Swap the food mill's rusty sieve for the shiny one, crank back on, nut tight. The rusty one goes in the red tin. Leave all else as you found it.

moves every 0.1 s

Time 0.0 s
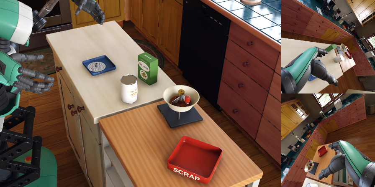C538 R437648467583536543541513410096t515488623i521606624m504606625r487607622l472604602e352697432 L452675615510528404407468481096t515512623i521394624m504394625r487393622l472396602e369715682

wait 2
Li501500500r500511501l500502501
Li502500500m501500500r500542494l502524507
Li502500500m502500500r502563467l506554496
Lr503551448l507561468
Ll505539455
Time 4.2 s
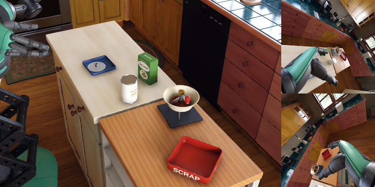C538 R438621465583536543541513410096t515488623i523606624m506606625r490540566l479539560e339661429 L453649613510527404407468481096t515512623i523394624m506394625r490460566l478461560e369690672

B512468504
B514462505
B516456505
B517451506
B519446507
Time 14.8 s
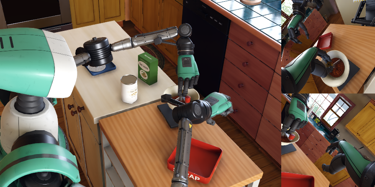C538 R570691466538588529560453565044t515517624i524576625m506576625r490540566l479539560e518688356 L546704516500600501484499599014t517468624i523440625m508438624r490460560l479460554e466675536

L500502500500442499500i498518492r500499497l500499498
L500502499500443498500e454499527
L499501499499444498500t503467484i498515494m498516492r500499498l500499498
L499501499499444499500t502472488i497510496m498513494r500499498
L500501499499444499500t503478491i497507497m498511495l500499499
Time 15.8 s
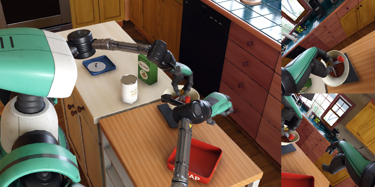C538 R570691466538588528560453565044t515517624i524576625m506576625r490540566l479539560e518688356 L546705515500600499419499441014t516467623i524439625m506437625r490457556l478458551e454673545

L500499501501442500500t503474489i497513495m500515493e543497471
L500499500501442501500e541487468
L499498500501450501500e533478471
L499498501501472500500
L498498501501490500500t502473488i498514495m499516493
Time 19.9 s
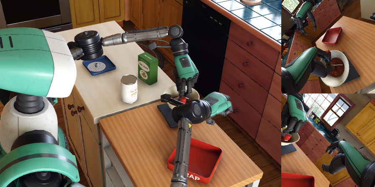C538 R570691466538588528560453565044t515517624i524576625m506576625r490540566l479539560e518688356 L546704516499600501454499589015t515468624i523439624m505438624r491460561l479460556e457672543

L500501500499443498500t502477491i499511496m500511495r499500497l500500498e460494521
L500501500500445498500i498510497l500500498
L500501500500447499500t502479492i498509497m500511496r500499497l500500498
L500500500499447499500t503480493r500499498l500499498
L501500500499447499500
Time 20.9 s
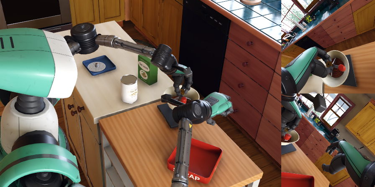C538 R570691465538588528560453565044t515517624i524576625m506576625r490540566l479539560e518688356 L546705516501600499438500422015t516468624i524439624m506438624r490458556l478458551e458665542

L500500502500442501500t501481493i498509497m500510496e542492466
L499500502501456500500t501490497i499504499m500505498e529488473
L499499502501477500500t500499500i500499500m499500500r501500500
Lt500501500m499499500e504494495
Li500498500m500498500
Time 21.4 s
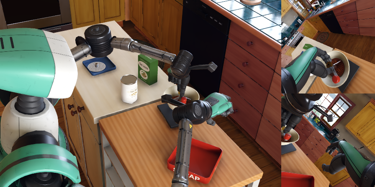C538 R570691465538588528560453565044t515517624i524576625m506576625r490540566l479539560e518688356 L546705516500600500495500400018t516471624i524438624m506438624r490458556l478458551e470661532

L499499501500515501500t500501499i500497500m500497500e489493509
L500500500500537501500t500501499i500496500m500496500
L499500499500553501500
L498499499500558500500t499501500
L498498499500559500500r499501502l500501501
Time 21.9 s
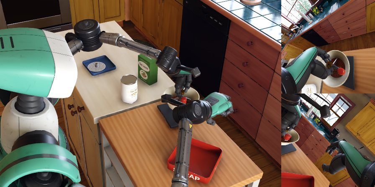C538 R570691466538588529560453565044t515517624i524576625m506576625r490540566l479539560e518688356 L546705516499600500436499423024t516473623i524434624m506433624r491458556l478458551e458661542

L499498499500559500500t499502501i500498501m500499501r499501504l500502504
L500499499500558500500m501498501r500503505l500501503e468508516
L500499500499556499500r500501506l501501505
L500498501499554499500i500499500l500500503
L500498501500552499500r500499503l500500503
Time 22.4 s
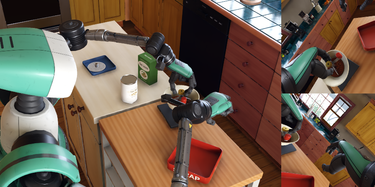C538 R570691466538588529560453565044t515517624i524576625m506576625r490540566l479539560e518688356 L546705516499600500401499513028t515475624i524432625m507432625r490460563l478460557e444665549

L501498501500551499500r500500502l500500502
L501499500499552500500r500500502
L501500499499554501500e532505485
L501500499500556501500r500500501
L501499500500558500500t500498500i500502500m500503500l501501501
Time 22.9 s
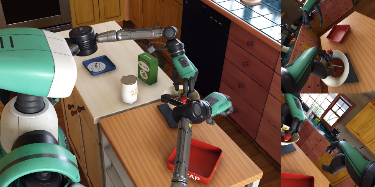C538 R570691466538588528560453565044t515517624i524576625m506576625r490540566l479539560e518688356 L546704516499600500453499589029t515475624i524432625m507431625r490460566l478460558e457669544

L500499499500558500500t500495500i500504500m500505500
L500499499500555501500i500505500
L500499499501535501500t500496500i500505500m500505500
L499499499501514501500t500499500i500501500m500501500
L499499501t500489497i499503499m499504498r500500498l500500499
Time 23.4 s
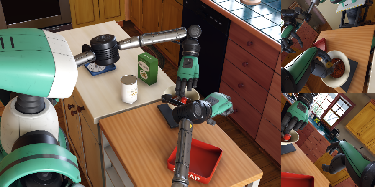C538 R570691465538588528560453565044t515517624i524576625m506576625r490540566l479539560e518688356 L546704515500600499525501597020t516472625i524437625m507438625r490460566l479461559e476668527

Lt501479493i498507497m499508496r500500497l500500497
Lt501485495i499505498m500506497
Lt501489497i500503499m500505498r500500497l501500497
L500499499500496499500t501485495i500505498m500507497r500500497
L500500499500477499500t501482494i499506498m499508496l501499498e477502526
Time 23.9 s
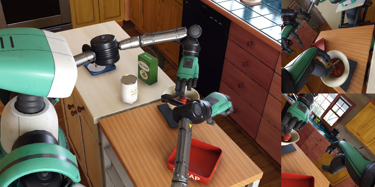C538 R570691466538588528560453565044t515517624i524576625m506576625r490540566l479539560e518688356 L546704516500600500523500597016t516469624i524439624m506438624r490460562l479461556e475668527

L500501499500456499500t501479493i499507498m499509496r500500497l500500498
L499501500500445499500l500500498
L499501500499442499500t500479493i499508498m500510497r500499497l500500498e449501537
L500501500499443499500t500478492i498510497m500512496l500499498
L500501500500445498500t501475490i498511496m500513494
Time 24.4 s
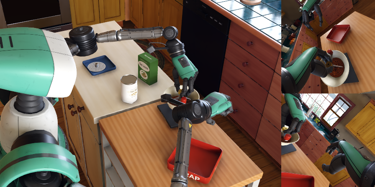C538 R570690465538588529560453565044t515517624i524576625m506576625r490540566l479539560e518688356 L546704516499600500437499578015t516468624i524439624m506438625r491459558l479460552e452668546

L500501500500447498500t501477491i498510497m500513495r499499499l500499499
L500500500499449499500t501478492i499509497m500512495r499499499l500499499e482489507
L500500500499449500500t501480492i499508497m499511495
L500500500500448500500t501482493m499511495r500499499l500499499
L500500500500447499500t501485495i498506498m499509496
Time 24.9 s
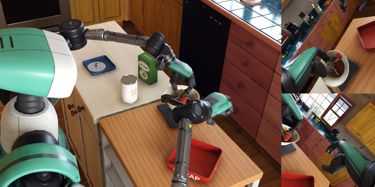C538 R570691465538588528560453565044t515517624i524576625m506576625r490540566l479539560e518688356 L546705515499600500400499495014t515468623i524439624m506437625r490458557l478459551e445664549

L500500501500445499500m500510496r500498499e525490488
L500500501500443500500t501483495i498507498m500511496
L500500502500441500500t501483494i499508497m500511495e540489476
L500500502500441500500t500482494i499509497
L500500502500442500500
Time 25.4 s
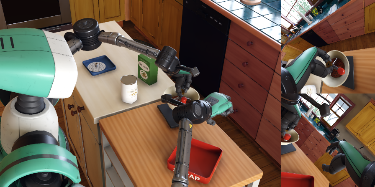C538 R570691465538588528560453564044t515517624i524576625m506576625r490540566l479539560e518688356 L546705516500600499452500412015t516469624i524439624m507438624r490457556l478458551e461659539

L499500502501452500500t500489497i499504499m499506498e533493470
L499499502501474500500t500499500i499500500m500501500
L499499502501491500500t500501500i500498500m500499500e505492493
Li500497500m500498500
L499499501500511500500t500500499i500497500m500497500e492492506
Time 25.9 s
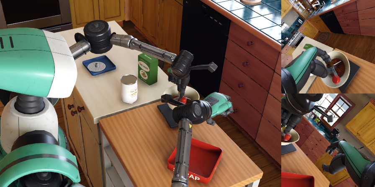C538 R570691466538588528560453565044t515517624i524576625m506576625r490540566l479539560e518688356 L546705516500600501495501400020t516472625i523438624m507437625r490457556l478458551e470657531

L499500500499533501500t500501499i500497500m500496500
L499500499499551501500t500502499m500496500
L498499499499558500500t499502500
L498499499500559500500t499501500
L499499499500559500500i500498500m500499500r500502504l500501503
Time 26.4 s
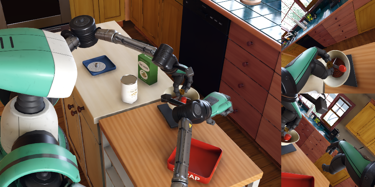C538 R570691466538588529560453565044t515517624i524576625m506576625r490540566l479539560e518688356 L546705516499600500425499434026t516474624i523435624m507432625r490457556l478458551e454658544

L499499499500559500500i500497501r500501503e466510518
L500498499499557499500t499501501r500502507l501502506
L500498500499554499500r500500504l500501504
L500499500499552499500r500500504l500500503
L500499500500551499500r500500502l500500502
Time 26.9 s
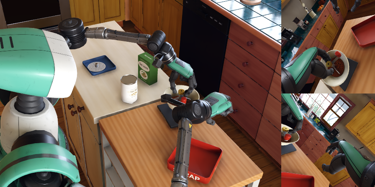C538 R570691466538588528560453565044t515517624i524576625m506576625r490540566l479539560e518688356 L546705516499600500404498527029t515475625i523432625m507432625r490458563l478460557e444663549

L500499500500552500500r500500502
L501499500499554500500e529507487
L501500500499556500500r500501501l501500501
L501500499500558500500t500497500i500501500m500501501r500501502l501501502
L500500499500558501500t500494499i500504500m500504500
